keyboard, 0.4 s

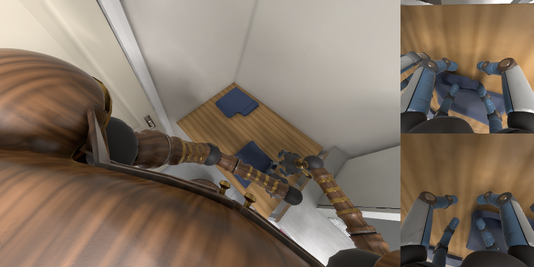R 561 933 232, 2 97 25, -100 2 0, 68, tips 0 -44 179, 44 0 179, 0 44 179, -44 0 179. L 448 933 114, 13 93 34, 1 34 -94, 69, tips 0 45 179, 44 0 179, 0 -44 179, -48 0 179. Base. Camera 971, 0 90 45, 100 0 0

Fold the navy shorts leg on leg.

R> d9 r10 s12 k2 l2 z7 thumb 0 -3 0 index 2 0 0 middle 0 4 0 ring -2 0 0 L> d9 r10 s12 k2 l2 z6 thumb 0 2 0 index 2 0 0 middle 0 -3 0
